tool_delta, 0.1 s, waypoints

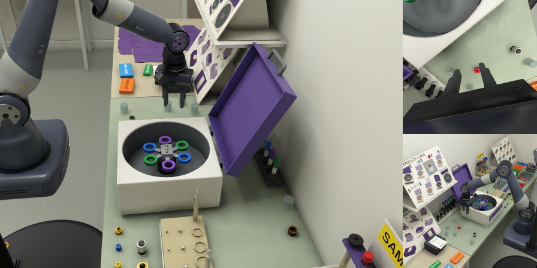R -52 654 1006, 0 100 3, -99 0 16, 42. Base. Camera 792, 3 61 79, 100 -6 0

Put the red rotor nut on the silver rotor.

R438508551500503512499 B500500500
